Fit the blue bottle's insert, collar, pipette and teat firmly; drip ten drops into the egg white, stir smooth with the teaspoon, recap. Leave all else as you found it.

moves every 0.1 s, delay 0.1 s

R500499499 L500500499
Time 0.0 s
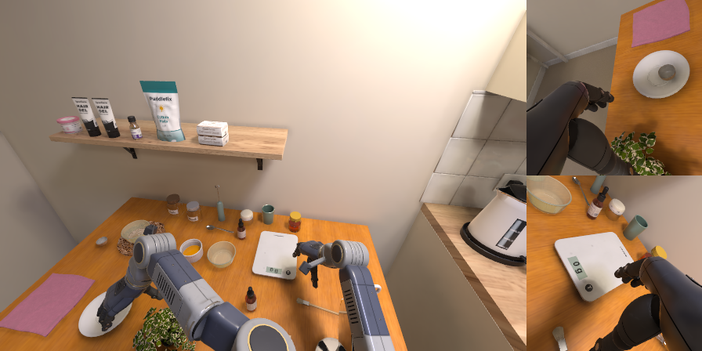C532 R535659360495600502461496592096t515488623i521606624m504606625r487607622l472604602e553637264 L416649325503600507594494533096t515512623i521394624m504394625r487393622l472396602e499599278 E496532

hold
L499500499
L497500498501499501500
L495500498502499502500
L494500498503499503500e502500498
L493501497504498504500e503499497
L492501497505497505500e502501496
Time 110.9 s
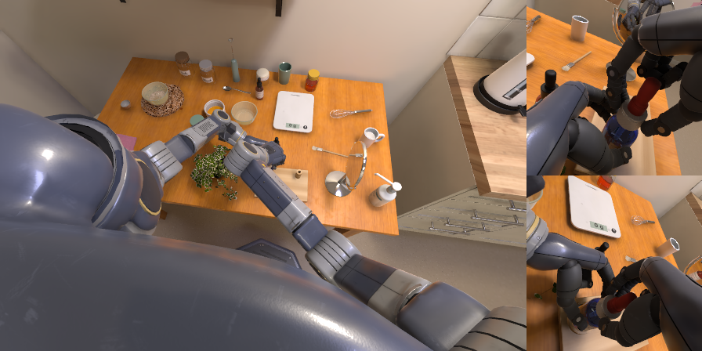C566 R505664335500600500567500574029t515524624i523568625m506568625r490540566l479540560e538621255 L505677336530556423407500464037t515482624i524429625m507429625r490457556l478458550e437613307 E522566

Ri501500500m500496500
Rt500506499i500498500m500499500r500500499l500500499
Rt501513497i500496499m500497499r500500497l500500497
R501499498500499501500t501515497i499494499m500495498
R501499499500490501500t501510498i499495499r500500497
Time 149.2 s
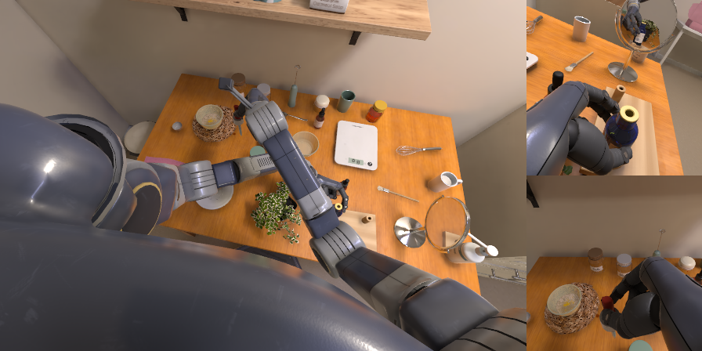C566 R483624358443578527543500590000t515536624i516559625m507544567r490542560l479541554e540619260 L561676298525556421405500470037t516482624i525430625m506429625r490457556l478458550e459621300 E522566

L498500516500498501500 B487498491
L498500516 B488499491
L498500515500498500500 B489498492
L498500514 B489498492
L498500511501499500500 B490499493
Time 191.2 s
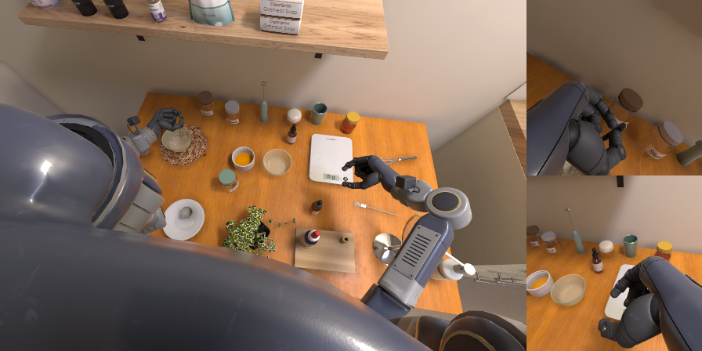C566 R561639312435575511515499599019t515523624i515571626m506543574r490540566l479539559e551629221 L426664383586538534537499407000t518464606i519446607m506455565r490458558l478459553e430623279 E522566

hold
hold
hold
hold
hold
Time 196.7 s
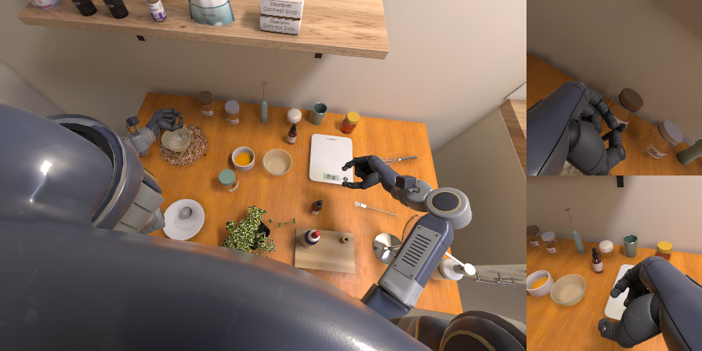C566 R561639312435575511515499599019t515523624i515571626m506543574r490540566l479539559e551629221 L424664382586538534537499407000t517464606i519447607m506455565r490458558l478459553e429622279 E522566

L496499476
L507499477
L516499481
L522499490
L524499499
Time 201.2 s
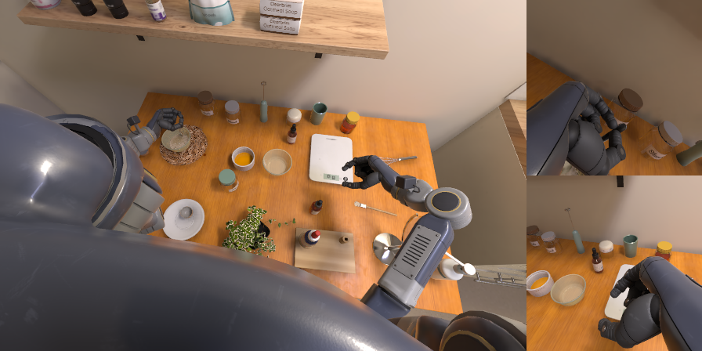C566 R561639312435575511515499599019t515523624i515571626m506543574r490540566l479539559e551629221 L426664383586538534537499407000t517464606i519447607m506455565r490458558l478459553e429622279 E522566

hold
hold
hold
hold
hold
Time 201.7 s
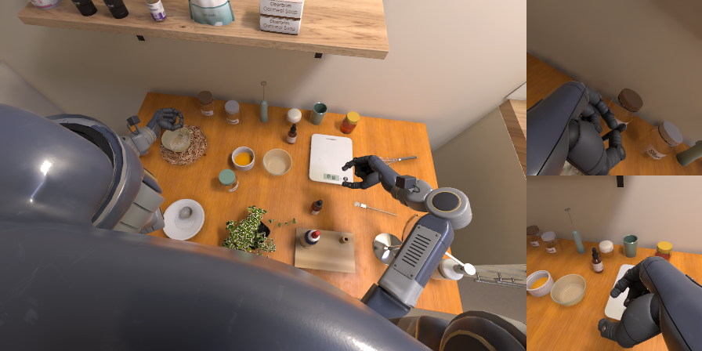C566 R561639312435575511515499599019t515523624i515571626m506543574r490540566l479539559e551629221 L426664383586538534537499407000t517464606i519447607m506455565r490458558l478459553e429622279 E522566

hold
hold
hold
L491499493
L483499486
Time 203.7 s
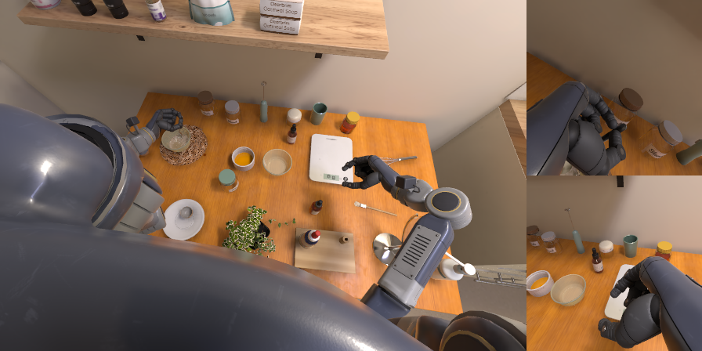C566 R561639312435575511515499599019t515523624i515571626m506543574r490540566l479539559e551629221 L424664382586538534537499407000t517464606i519447607m506455565r490458558l478459553e430622279 E522566

L496499476
L507499477
L516499481
L522499490
L524499500
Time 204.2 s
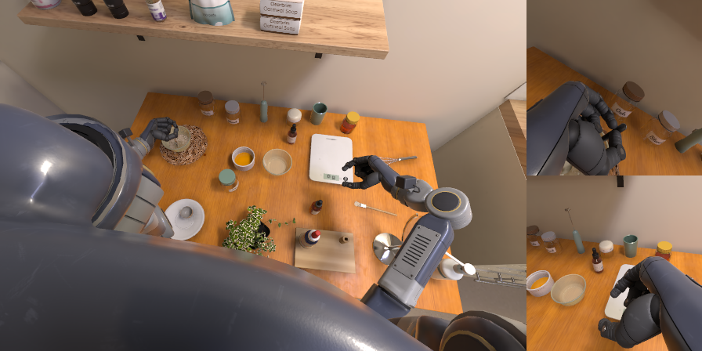C566 R561639312435575511515499599019t515523624i515571626m506543574r490540566l479539559e551629221 L424664371586538535538499407000t517464606i519447607m506455565r490458558l478459553e436626272 E522566

L520499510
L514499517
L504499521
L494500522
L485499516
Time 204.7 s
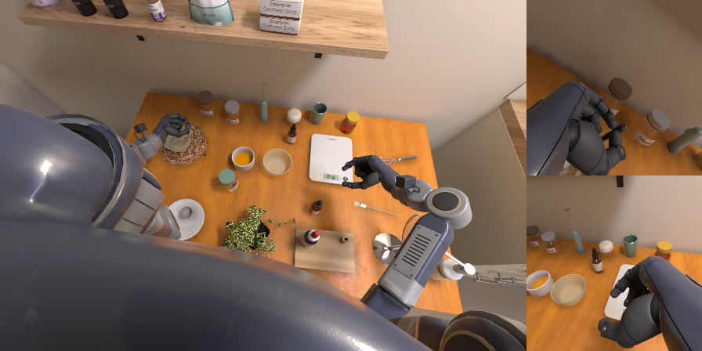C566 R560639312435575511515499599019t515523624i515571626m506543574r490540566l479539559e551629221 L432664378586538534537499407000t517464606i519447607m506455565r490458558l478459553e437626273 E522566

L479499508
L477499498
L480498488
L487499480
L496499476
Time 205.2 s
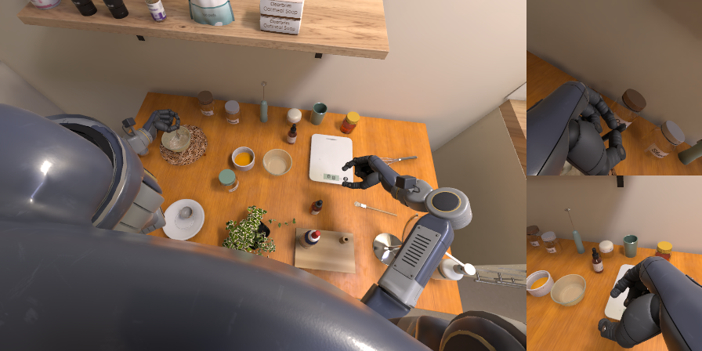C566 R561639312435575511515499599019t515523624i515571626m506543574r490540566l479539559e551629221 L422664380586538534537499407000t517464606i519447607m506455565r490458558l478459553e430622279 E522566

L507499477e512507482
L516499481
L521499490
L523499500
L521499510
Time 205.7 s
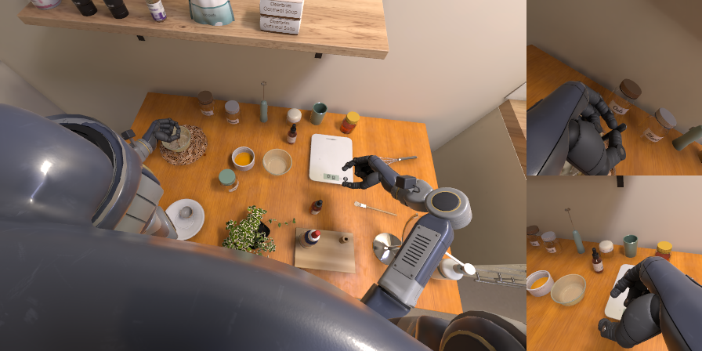C566 R561639312435575511515499599019t515523624i515571626m506543574r490540566l479539559e551629221 L426664371586538535538499407000t517464606i519447607m506455565r490458558l478459553e437626270 E522566

L515500517
L504499521
L494499522
L485499516
L479499508
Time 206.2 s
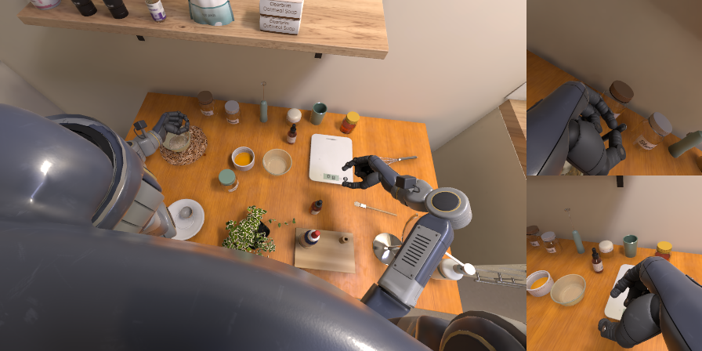C566 R560639312435575511515499599019t515523624i515571626m506543574r490540566l479539559e551629221 L431664380586538534537499407000t517464606i519447607m506455565r490458558l478459553e435625275 E522566

L477499498
L480499488
L487499480
L496499476e505504484
L506499477e512507481
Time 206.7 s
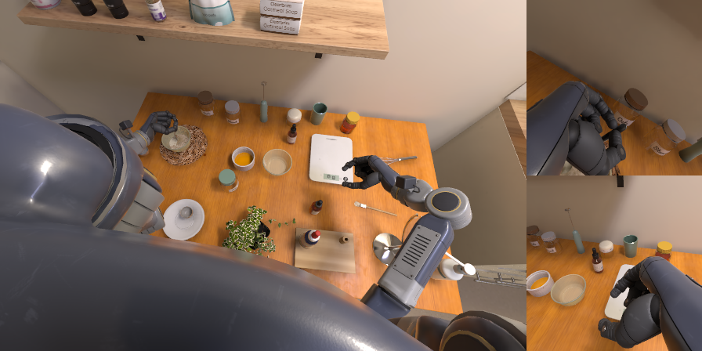C566 R561639312435575511515499599019t515523624i515571626m506543574r490540566l479539559e551629221 L421664378586538534537499407000t517464606i519447607m506455565r490458558l478459553e430623277 E522566

L515499481
L522498491
L524498500e520505497
L521500509
L514500517
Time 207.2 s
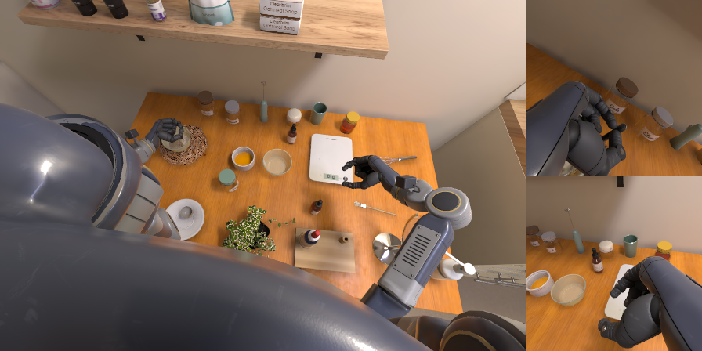C566 R561639312435575511515499599019t515523624i515571626m506543574r490540566l479539559e551629221 L429664371586538534537499407000t517464606i519447607m506455565r490458558l478459553e439627270 E522566

L504499522
L494499522
L485499516
L480499509
L487499503
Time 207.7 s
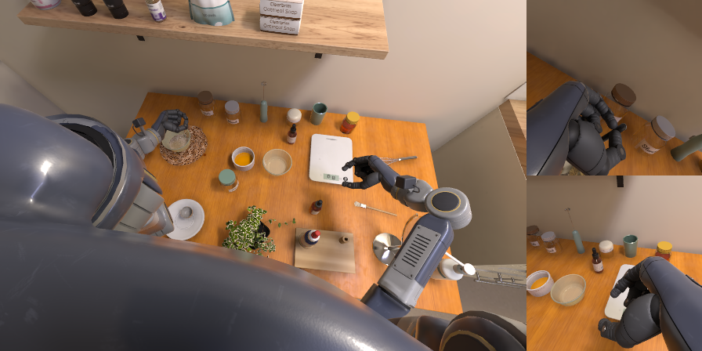C566 R561639312435575511515499599019t515523624i515571626m506543574r490540566l479539559e551629221 L428664382586538534537499407000t517464606i519447607m506455565r490458558l478459553e432623279 E522566

hold
hold
hold
L500499499
hold
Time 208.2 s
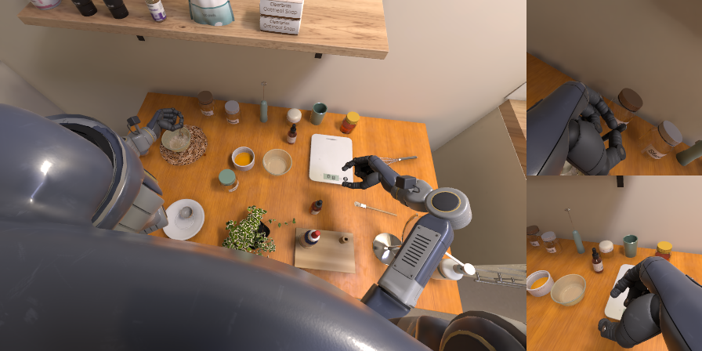C566 R560639312435575511515499599019t515523624i515571626m506543574r490540566l479539559e551629221 L426664383586538534537499407000t517464606i519447607m506455565r490458558l478459553e431623279 E522566

hold
hold
hold
hold
hold
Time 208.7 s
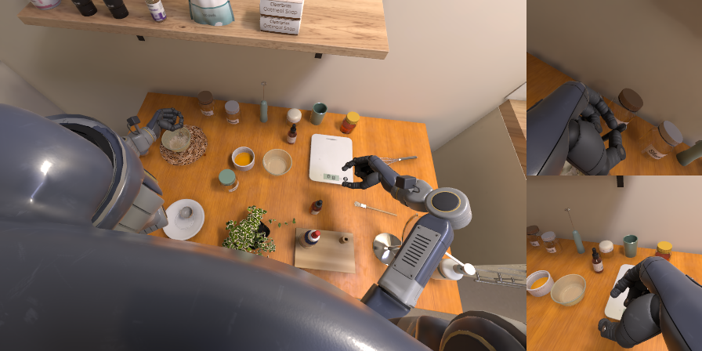C566 R561639312435575511515499599019t515523624i515571626m506543574r490540566l479539559e551629221 L425664383586538534537499407000t517464606i519447607m506455565r490458558l478459553e431623280 E522566

hold
hold
hold
hold
hold
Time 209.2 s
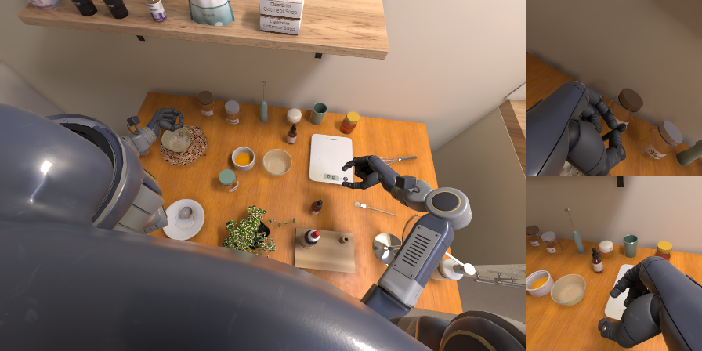C566 R561639312435575511515499599019t515523624i515571626m506543574r490540566l479539559e551629221 L425664383586538534537499407000t517464606i519447607m506455565r490458558l478459553e431623280 E522566

hold
hold
hold
hold
hold
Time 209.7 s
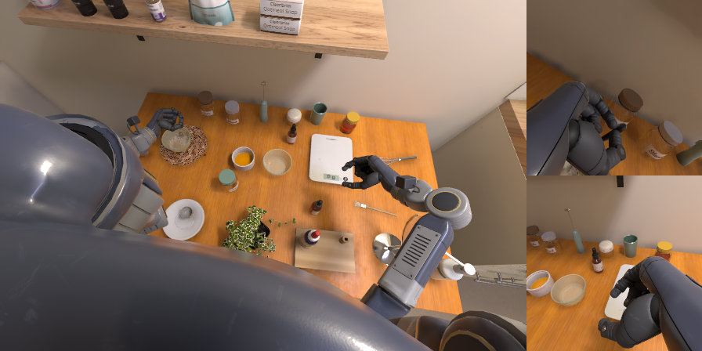C566 R561639312435575511515499599019t515523624i515571626m506543574r490540566l479539559e551629221 L425664383586538534537499407000t517464606i519447607m506455565r490458558l478459553e431623279 E522566

hold
hold
hold
hold
hold
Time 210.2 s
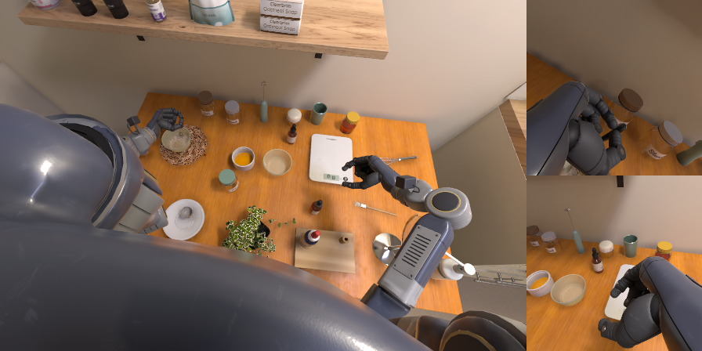C566 R561639312435575511515499599019t515523624i515571626m506543574r490540566l479539559e551629221 L425664383586538534537499407000t517464606i519447607m506455565r490458558l478459553e431623279 E522566

Lt501496498i500502500
hold
hold
hold
hold
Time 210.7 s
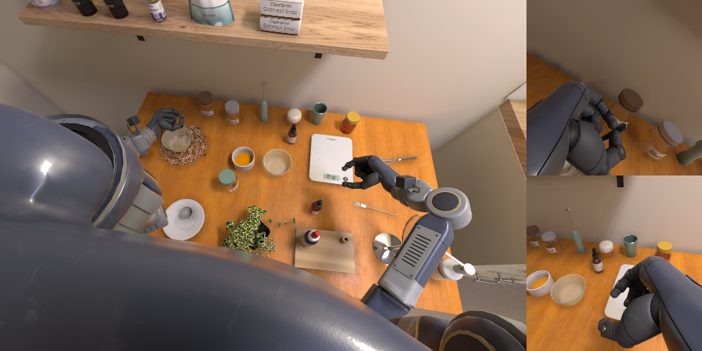C566 R561639312435575511515499599019t515523624i515571626m506543574r490540566l479539559e551629221 L425664383586538534537499407000t518464606i519447608m506455565r490458558l478459553e431623279 E522566

hold
hold
hold
hold
hold
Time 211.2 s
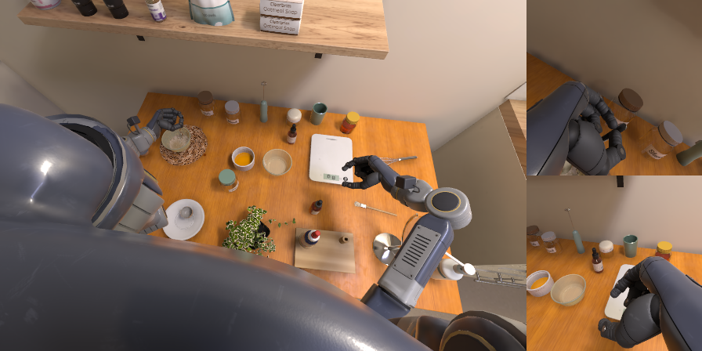C566 R561639312435575511515499599019t515523624i515571626m506543574r490540566l479539559e551629221 L425664383586538534537499407000t518464606i519447608m506455565r490458558l478459553e431623279 E522566

hold
hold
hold
hold
hold
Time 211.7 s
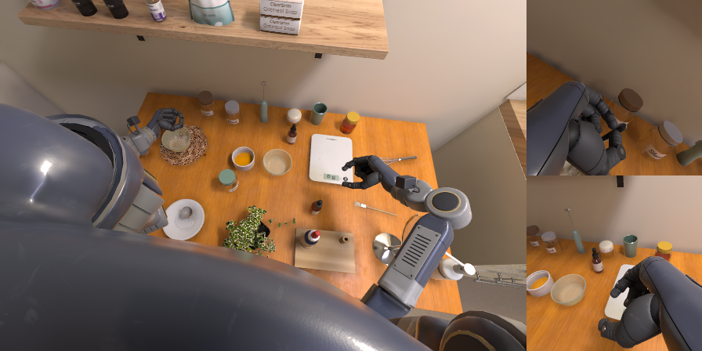C566 R561639312435575511515499599019t515523624i515571626m506543574r490540566l479539559e551629221 L425664383586538534537499407000t518464606i519447608m506455565r490458558l478459553e431623279 E522566

hold
hold
hold
hold
hold
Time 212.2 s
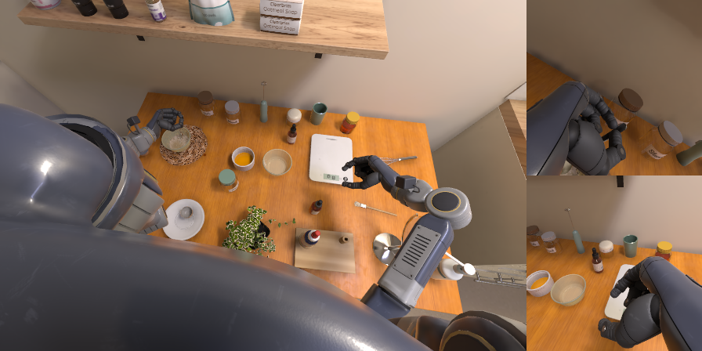C566 R561639312435575511515499599019t515523624i515571626m506543574r490540566l479539559e551629221 L425664383586538534537499407000t518464606i519447608m506455565r490458558l478459553e431623279 E522566

hold
hold
hold
hold
hold
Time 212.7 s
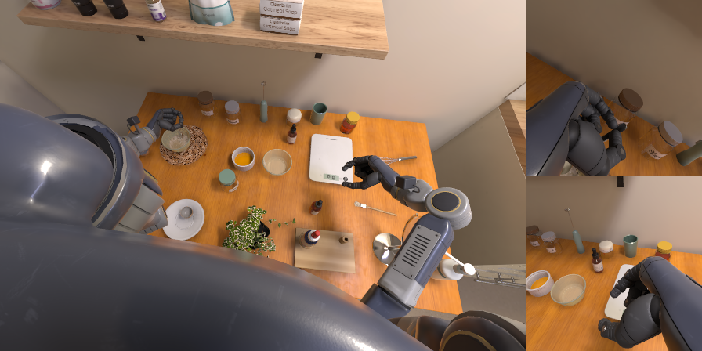C566 R561639312435575511515499599019t515523624i515571626m506543574r490540566l479539559e551629221 L425664383586538534537499407000t518464606i519447608m506455565r490458558l478459553e431623279 E522566

hold
Li501502498
hold
hold
L501496495
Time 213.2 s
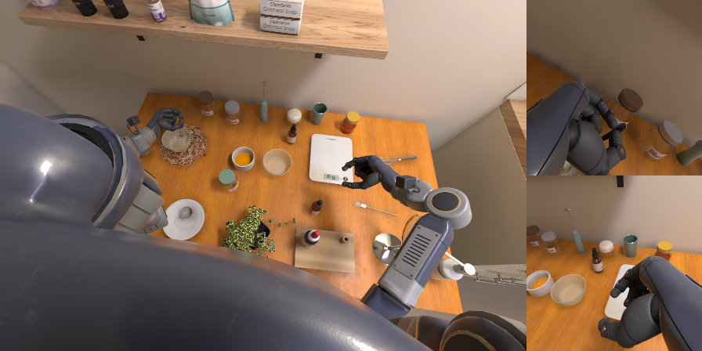C566 R561639312435575511515499599019t515523624i515571626m506543574r490540566l479539559e551629221 L425664383586538534537499407000t518464606i519446607m506455565r490458558l478459553e431623279 E522566

L502493489
L502490485
L502486484
L502479488
L501473495
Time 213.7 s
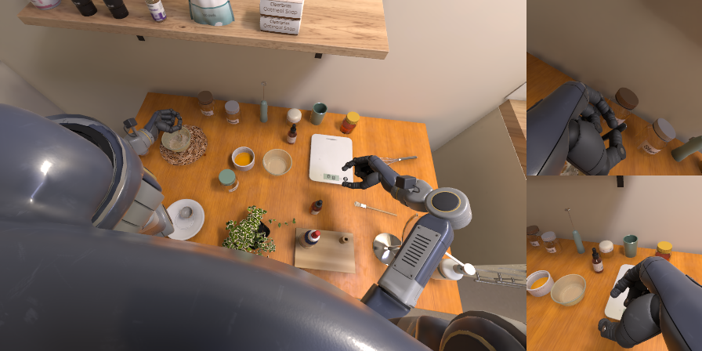C566 R560639312435575511515499599019t515523624i515571626m506543574r490540566l479539559e551629221 L426660378586538534537499407000t518464606i520446607m506455565r490458558l478459553e435625274 E522566

L503472499
L507475500500502500500
L515482501500504501500e500500497
L523489502500505503500e501501497
L533493503500507504500
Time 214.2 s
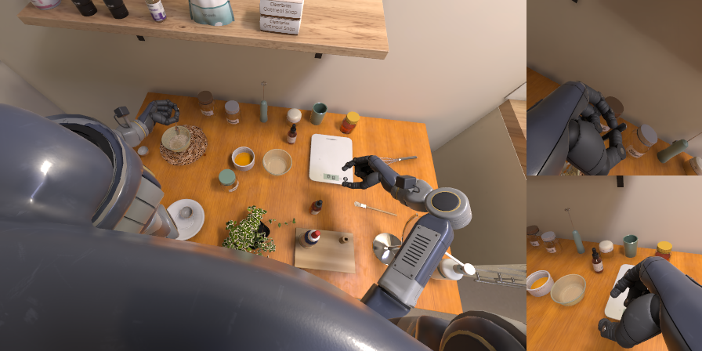C566 R561639312435575511515499599019t515523624i515571626m506543574r490540566l479539559e551629221 L431647377586540531534500406000t518464606i520446607m506455565r490458558l478459553e437626271 E522566

L543495504500509504500
L549498505500510505500
L552500506500510506500
L553503506500511507500
L552507505500511506500
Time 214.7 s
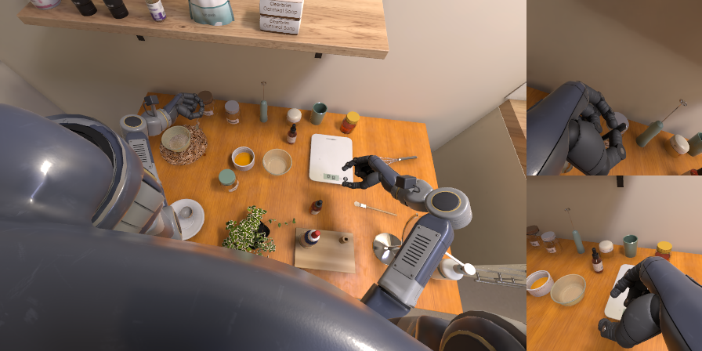C566 R560639312435575511515499599019t515523624i515571626m506543574r490540566l479539559e551629221 L453646379586547517519501402000t518464606i520446607m506455565r490458558l478459553e440627272 E522566

L550513505499510506500e495497510
L549518505499510506500e493496513
L547521505500509506500
L546523505500509506500
L544523505500509505500
